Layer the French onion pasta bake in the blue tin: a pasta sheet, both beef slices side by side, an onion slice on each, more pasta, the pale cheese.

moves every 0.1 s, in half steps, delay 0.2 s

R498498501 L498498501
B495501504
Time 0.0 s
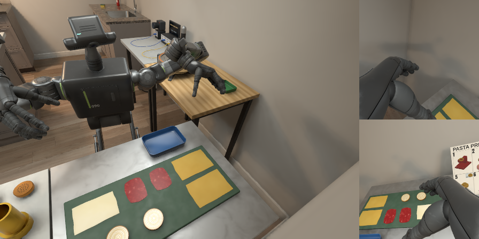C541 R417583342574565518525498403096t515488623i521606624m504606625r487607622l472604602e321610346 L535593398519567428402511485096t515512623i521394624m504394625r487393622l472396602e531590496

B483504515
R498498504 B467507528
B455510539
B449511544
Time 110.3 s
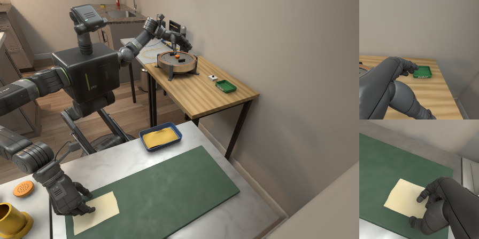C541 R435654315531593521550503413020t515523624i515571626m506544574r490540566l479539560e336604358 L510593512554567449424511436096t515512623i521394624m504394625r487393622l472396602e456590594

R501506502
R501506502
R498498501
hold
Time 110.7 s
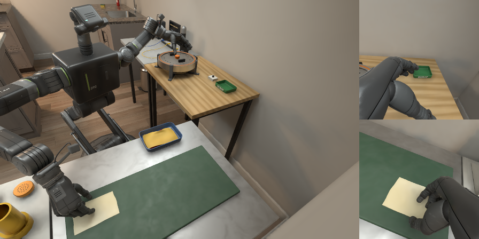C541 R435656314531593521550503413019t515523624i515571625m506544574r490540566l479539560e336604358 L510592512554567449424511436096t515512623i521394624m504394625r487393622l472396602e456590594

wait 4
R501500502
R501502502
R498502507
R493502514
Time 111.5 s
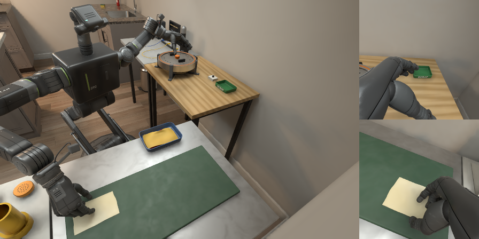C541 R435656314531593521550503413020t515523624i515571625m506544574r490540566l479539560e336604358 L510593512554567449424511436096t515512623i521394624m504394625r487393622l472396602e456590594

R490502519
R486502523i500498499
R484502527i500497499
R482502529
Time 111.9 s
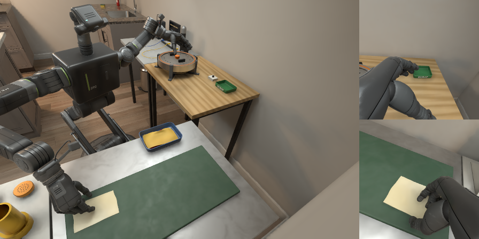C541 R434656317531593521550503413021t515523624i515573626m506544574r490540566l479539560e333604358 L510593512554567449424511436096t515512623i521394624m504394625r487393622l472396602e456590594

R482502529i500497500
R485502526500500500500i500497500
R487504522496500498500
R489504518489500494500i500496500
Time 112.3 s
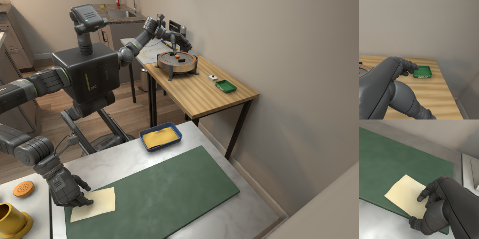C541 R431656322531593521550502413021t515523624i515573625m506544574r490540566l479539560e329604359 L510593512554567449424511436096t515512623i521394624m504394625r487393622l472396602e456590594

R491506514484500490500
R494508508478500487500
R497508505475500487500i500496499
R497508505478500487500
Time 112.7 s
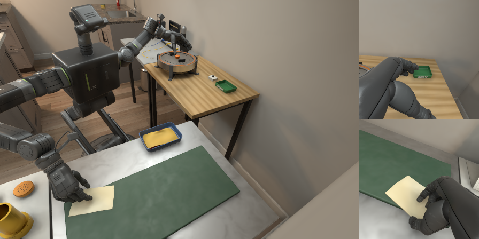C541 R429657325538592510549489414020t515523624i515572626m506544574r490540566l479539560e322607361 L510593512554567449424511436096t515512623i521394624m504394625r487393622l472396602e456590594

R498506504486500491500
hold
hold
Ri500498500
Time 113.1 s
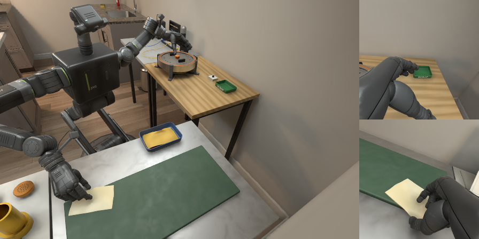C541 R429657325544590500548476416020t515523624i515571625m506544574r490540566l479539560e319610362 L510593512554567449424511436096t515512623i521394624m504394625r487393622l472396602e456590594

R500500500501500502500
R502496499514500509500
R503490495527500516500
R503486495536500519500
R505486496531500518500e536472490
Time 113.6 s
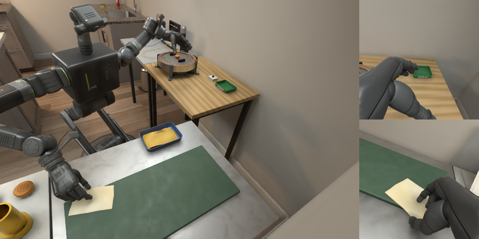C541 R429657325542591503549480415020t515523624i515571625m506544574r490540566l479539560e320609362 L510593512554567449424511436096t515512623i521394624m504394625r487393622l472396602e456590594

R511488506520500511500e533478492
R515494514i500501500e520486496
R511502512i500502500
R504506505
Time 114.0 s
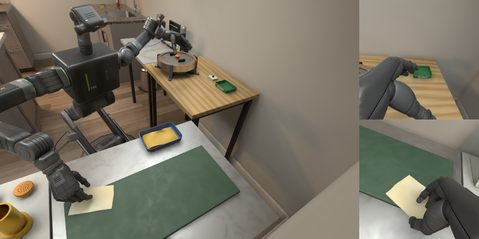C541 R430655326531592523550505413019t515523624i515569625m506543574r490540566l479539560e328603360 L510593512554567449424511436096t515512623i521394624m504394625r487393622l472396602e456590594

R502506499
R502502496497500500500
R500506500486500493500
R497508503474500485500
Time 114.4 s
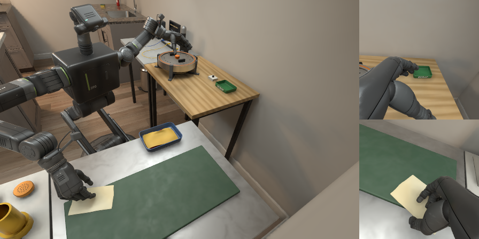C541 R431656327531592522550504413019t515523624i515570625m506544574r490540566l479539560e329603359 L510593512554567449424511436096t515512623i521394624m504394625r487393622l472396602e456590594

R495510504467500481500i499503501
R497510505469500482500i499504501
R498506504481500487500
Ri499504501
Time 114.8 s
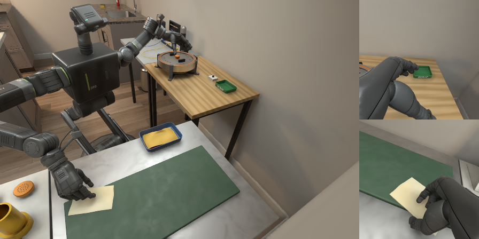C541 R431657327538592508549487414019t515523624i515569625m506544574r490540566l479539560e324606360 L510593513554567449424511436096t515512623i521394624m504394625r487393622l472396602e456590594

R502502499499500498500
hold
hold
Rt500503500i500497500
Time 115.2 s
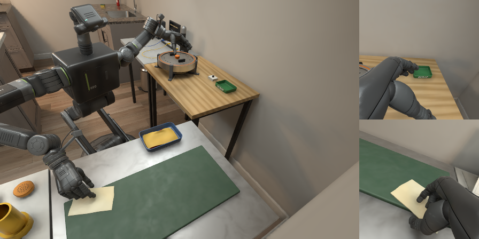C541 R431657327544590500548477416020t515523624i515571626m506544574r490540566l479539560e321608361 L510593512554567449424511436096t515512623i521394624m504394625r487393622l472396602e456590594

R500502500500500500500t500505500i500494500
R500504500499500498500i500493500
R500504500497500500500t500504500i500492499
R498506501496500498500t500504500i500496499
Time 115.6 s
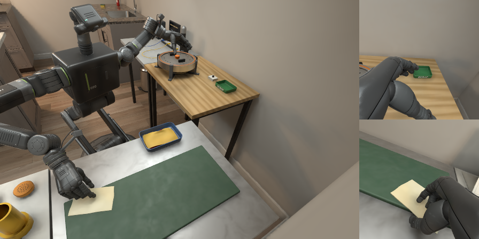C541 R431657327544590500548476416017t515525624i515570626m506544574r490540566l479539560e321608361 L510593512554567449424511436096t515512623i521394624m504394625r487393622l472396602e456590594

R497506505t500504500
R495506507497500497500t500504500
R495504507t500504500
R495504507497500500500t500504500
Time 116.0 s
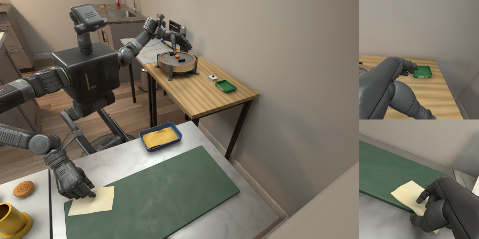C541 R431657327545589497548473416012t515530624i514570626m506544574r490540566l479539560e320609361 L510593512554567449424511436096t515512623i521394624m504394625r487393622l472396602e456590594

R495504507t500504500i501496499
R495504507501500502500t500504500
R495502507t500504500
R495502510t500505500i500497500
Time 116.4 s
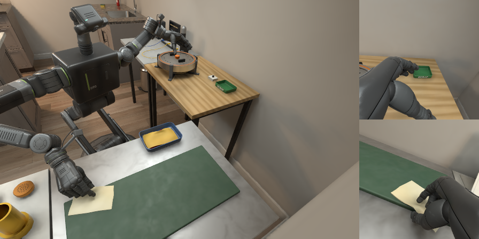C541 R431658328546589495547470417008t515534625i515570626m506544574r490540566l479539560e319610362 L510593512554567449424511436096t515512623i521394624m504394625r487393622l472396602e456590594

R495502510t500505500
Rt500505500
Rt500505500i500496499
Rt500506500
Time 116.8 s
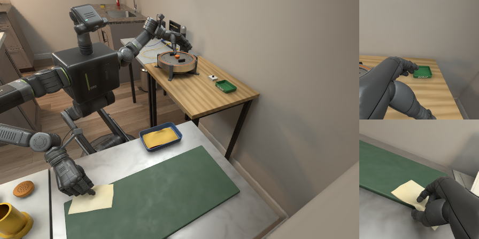C541 R430658330546589496548471417005t515539625i515572626m506544574r490540566l479539560e318610362 L510593512554567449424511436096t515512623i521394624m504394625r487393622l472396602e456590594

hold
Rt500504499
Rt500506498i501490498m500500499r500500499l500500499
R498502501t501510496i502485497m500500497r500500497l500500497
